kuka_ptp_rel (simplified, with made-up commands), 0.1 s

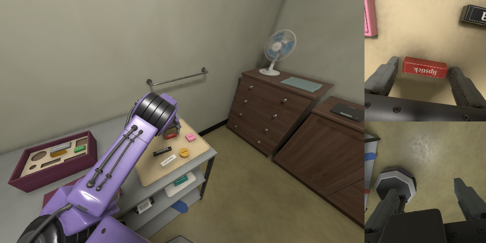R joints 153 -1 -41 78 48 -98 -10, 487 -470 303, 0 0 -100, 0 -100 0, 94. L joints 120 -12 -27 75 54 -65 39, 596 316 31, 0 0 -100, -75 66 0, 85. Torso joints 651. Base. Camera 128 34 597, 70 31 -65, 40 -92 0

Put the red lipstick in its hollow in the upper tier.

; hold
